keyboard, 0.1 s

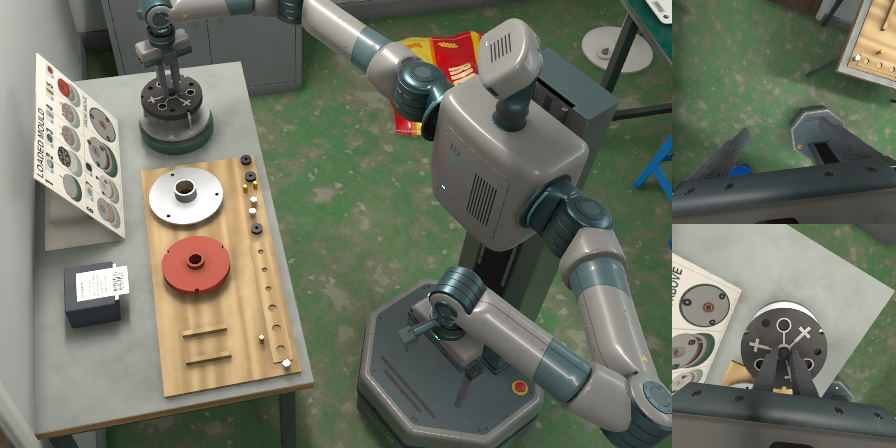R -385 1463 1573, 0 100 0, 85 0 52, 21. L 226 1314 687, 0 100 0, -60 0 80, 128. Base. Camera 1608, 3 79 61, 100 -3 0

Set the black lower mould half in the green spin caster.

R> f3 s1 x21
